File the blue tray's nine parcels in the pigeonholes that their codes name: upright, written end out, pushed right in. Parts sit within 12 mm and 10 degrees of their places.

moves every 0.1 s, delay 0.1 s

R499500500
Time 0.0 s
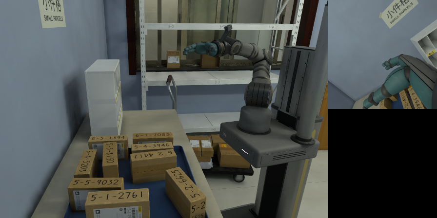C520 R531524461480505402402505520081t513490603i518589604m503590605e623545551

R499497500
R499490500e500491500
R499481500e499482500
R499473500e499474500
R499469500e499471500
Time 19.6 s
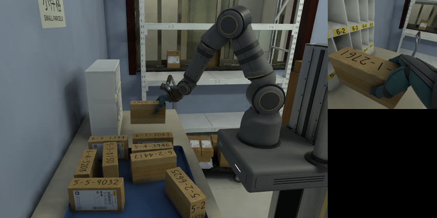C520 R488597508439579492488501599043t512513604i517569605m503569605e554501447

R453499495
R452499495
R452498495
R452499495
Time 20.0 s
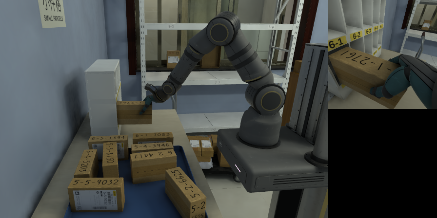C520 R470597506439579492488501599043t512513604i517569605m503569605e543507444

R453499494500500501500
R458499495
R463498495
R473499497
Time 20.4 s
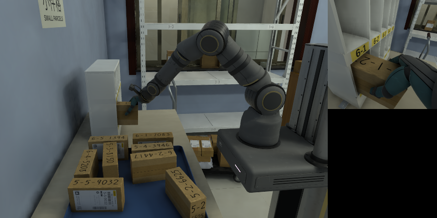C520 R456597504439579492488501599043t512513604i517569605m503569605e537513442

R481500498
hold
R496500500
hold
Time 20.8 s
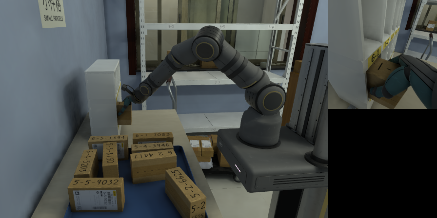C520 R450597503439578492488501599043t512513604i517569605m503569605e534517440

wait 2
R500500500t501513498i500492499m500496500
R500499500t499500500i499500500m500499500
R500496500t500499500i500501500m500501500
R500494500t500499500i500502500m500502500
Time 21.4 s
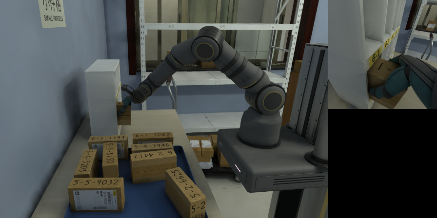C520 R450597503438578492488501599045t512511605i517569605m503569605e533517440

Rt501500500i500502500m500502500
R500496500t500499500i500503500m500503500
Rt500493500i501508500m500505500
Rt501492500i501509500m500503500
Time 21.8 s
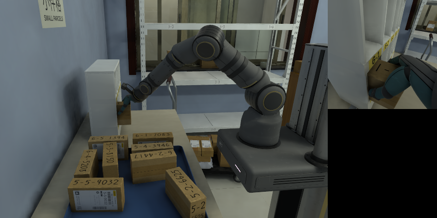C520 R450596503438578492488501599050t512509605i517570605m503572605e534516440

Rt501496500i502508500m500501500
Ri501501500
R506500501t500501500i500497500
R516499502t500501500
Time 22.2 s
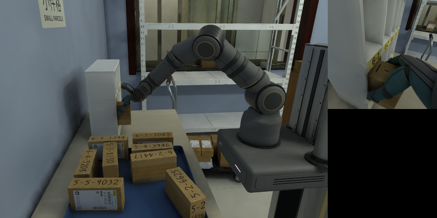C520 R450596503438578492488501599061t513503605i518579605m503575605e534516440

R531498503
R544499505i500498500
R551499505i500498500
R551500505
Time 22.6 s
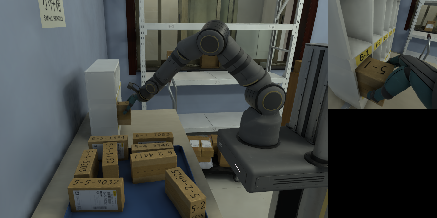C520 R458595504438578492488501599059t513504605i518576605m503575605e539511441

R542502501499496499500m501500500e526481513
R528504494499489499500
R511506488500483499500
R496506484500479500500
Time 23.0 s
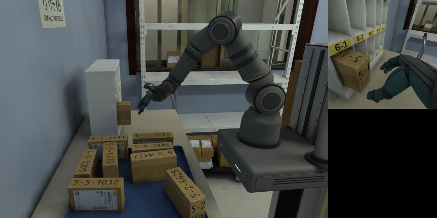C520 R473596505439578489484501599058t513504605i518574605m504575605e547505446

R485504485500482500500
R478502489499488500500
R477501493
R479500497
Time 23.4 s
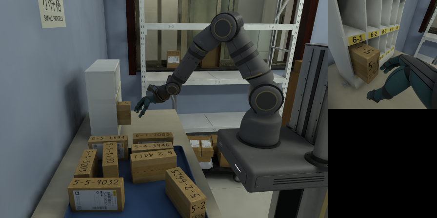C520 R470597499443578477464501593058t513504605i518574605m504575605e549505454

R485500499
hold
R496500499
hold
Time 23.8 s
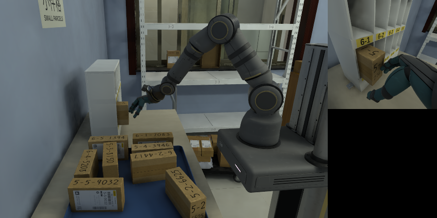C520 R465597499443579476463502593057t513504605i517573605m504575605e548506454

hold
R510500501501500501500t500499500i502504500m500502500
R523500502501500502500i502505500
R537500503503502505500i501503500
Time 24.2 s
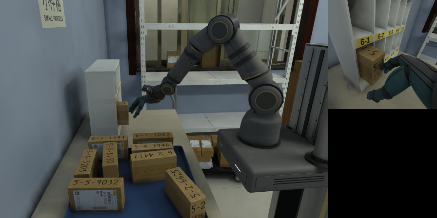C520 R466597499442578476463501593059t513504605i518575605m504576605e548506454

R543500502504505508500t500499500
R537501494505507512500i499499500
R527501486506509514500
R518502477506510516500
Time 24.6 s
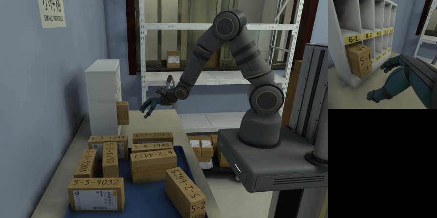C520 R480597498432571484470492595061t513503605i518576605m504576605e552503450

R512502471507511518500
R508503467506513519500
R506503464505514520500
R504503460503514520500
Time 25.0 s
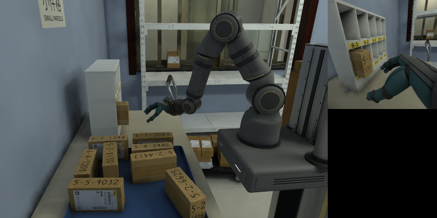C520 R483598489419558497484482597061t513503605i517576605m504576605e548504446

R504503457501515520500
R503502454499516518500
R503502451496518517500
R503501447493519514500
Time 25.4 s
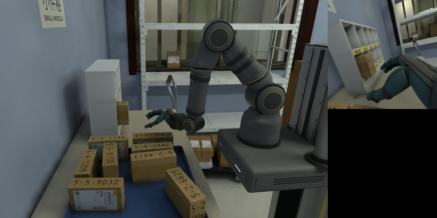C520 R484598473408537515508480598061t513503605i517576605m504577605e539512436

R504502444491520511500
R505501443489521507500
R507500444488521503500
R509500445486521500500
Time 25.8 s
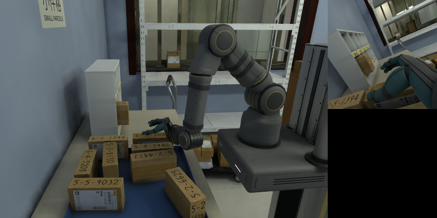C520 R485598457410530531530492595061t513503605i517576605m504577605e538513429

R511499447486520497500
R513498449486520495500
R515498451486520493500
R517498451486519491500
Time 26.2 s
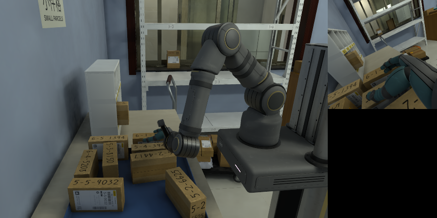C520 R490598438421540547554506584061t513503605i517576605m504577605e540513423

R519498452487519490500
R521499452488519489500
R522499452488519488500
R524500450488519488500
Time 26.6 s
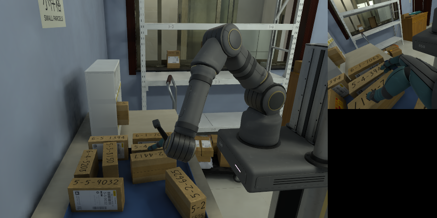C520 R497598423436554555569509571061t513503605i517576605m504577605e540514421

R525500449489518487500
R528501446490518487500
R530502444491517487500
R532503443493515489500
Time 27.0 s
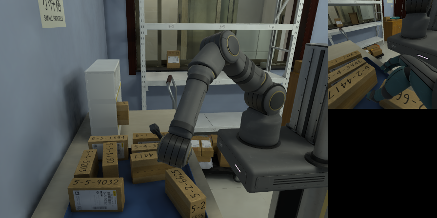C520 R506598405457569558584506554061t513503605i517576605m504577605e538519417

R531503445495512491500
R527503454497508494500
R520503465
R512502480
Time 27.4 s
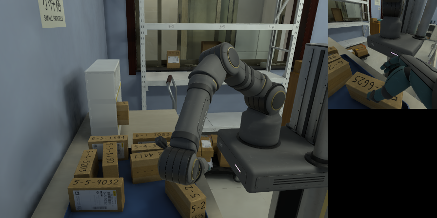C520 R517600388473576559591500542061t513503605i517576605m504577605e536526409

R506501491
R502500498499500500500
hold
hold
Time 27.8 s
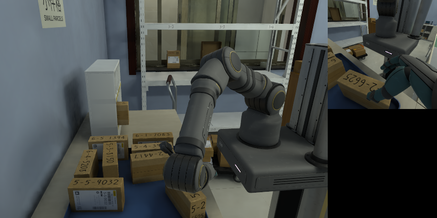C520 R520600384473576559591500542061t513503605i517576605m504577605e537529406

hold
hold
hold
R499499502
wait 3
R497509506
R495518510
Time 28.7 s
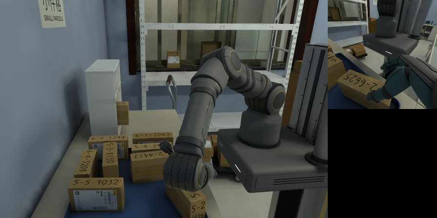C520 R519600384473577559591500542061t513503605i517576605m504576605e537529406

R494530512500501500500
R496535509t500502500i500498500m500498500
R497535506t500505500i500497500
R499531503t500501500i500499500
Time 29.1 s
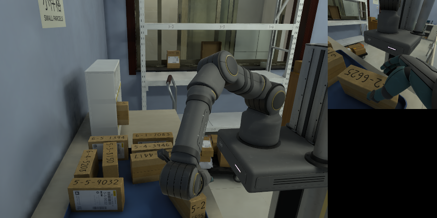C520 R518608387474576559591500541060t513503605i517576605m504576605e535532406

R499525502t500503500i500498500m500498500
R500520501t500510500i500493500m500496500
R500513501t500504500i500496500m500495500
R500507500t500503500i500496500m500495500
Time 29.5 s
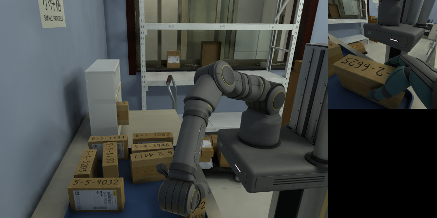C520 R518618387474576559591500541049t513510605i517570605m504572605e533539404

Rt500498500i501500500m500495500
Rt500505500i500497500m500499500
Rt500516498i500491499m500497499
R500500501t501525495i499485498m500494499
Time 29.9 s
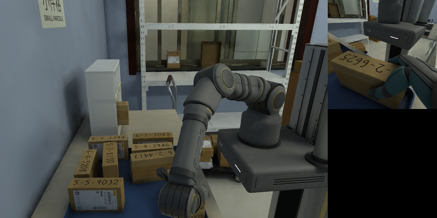C520 R517619387474576559591500541046t513510605i518569605m504569605e533539404

Rt501525495i500485498m500493499
Rt501525494i500483497m500490498
Rt501525494
Ri499483497
R499493501
R499481501
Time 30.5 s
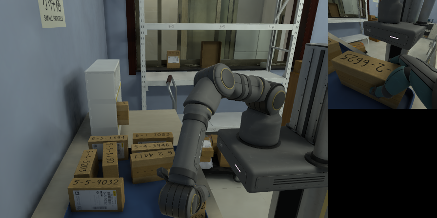C520 R518619387474576559591500541043t513512605i518568605m504569605e533539404

R500465501
R500450502500499500500
R498442508500497500500
R493441518501494500500
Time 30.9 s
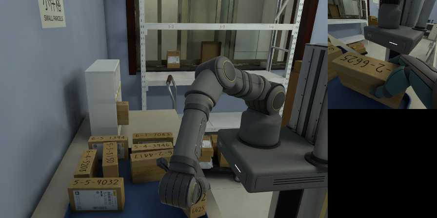C520 R517608387473577558591500542043t512512605i517568605m504569605e535530407

R488446532502489500500
R483455545504484500500
R480466556505480500500
R478477563505478500500
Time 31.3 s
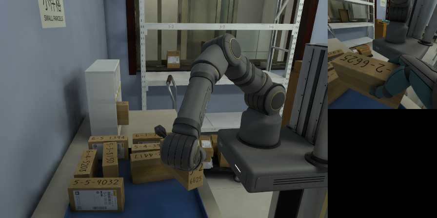C520 R514592395467576556586500551043t512512605i517568605m504569605e539519414

R477486567505477500500
R477492569504477500500
R477495570504477500500
R477498571503478500500
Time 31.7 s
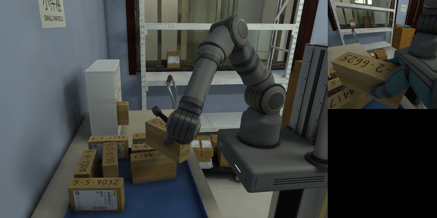C520 R506586416453573549570497571043t512512605i517568605m504569605e546508425

R478500572503478500500
R479501572503478500500
R481502572502479500500
R483503572502479500500
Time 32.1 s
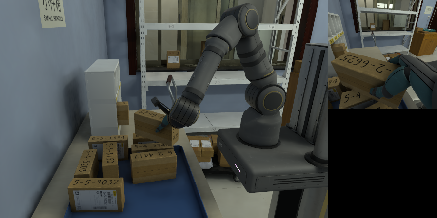C520 R498586440442572538550494586043t512512605i517568605m504569605e555500434

R485505573501480501500
R488507574500481501500
R491508574499482500500
R494510574499483500500
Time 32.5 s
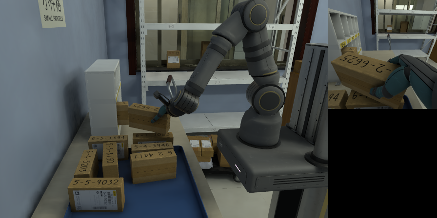C520 R492587463434571525529493596043t512512605i517568605m504569605e563497440

R497511573498483501500t504525494
R501513573498484501500
R503515573497485501500
R505516574497485501500
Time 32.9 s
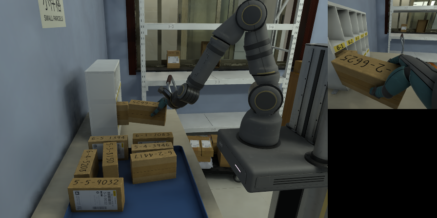C520 R490591490429570509507495600043t513512605i517568605m504568605e564497449

R505517573497487501500e492514546
R505517571497489501500
R503514563497493500500
R499511550498496500500
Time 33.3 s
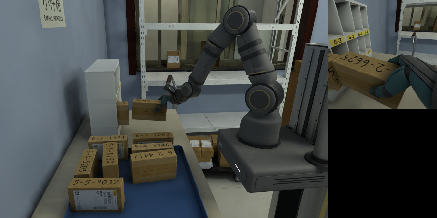C520 R491597513428570496492498600043t514512605i517568605m504568605e561502464

R497507533499498500500
R497504517
hold
Rt501525494
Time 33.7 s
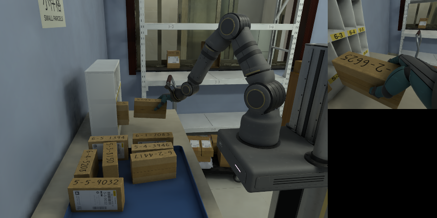C520 R490599524429570493489500599043t514512605i517568605m504568605e561505469

hold
hold
hold
hold
R499499499
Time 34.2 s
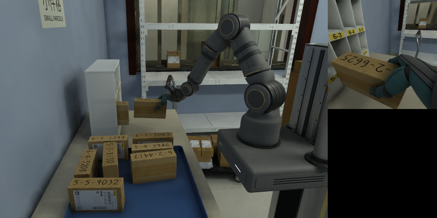C520 R490599524429570493490500599043t513512605i517568605m504568605e561505470

hold
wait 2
R493499498500499499500
R484498497499499498500
R472498496
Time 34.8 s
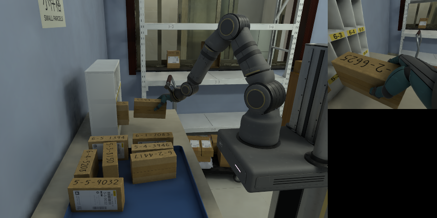C520 R489599524429570492489500599043t513512605i517568605m504568605e560505469

R463498496
R457499496
R455499495
R454499496
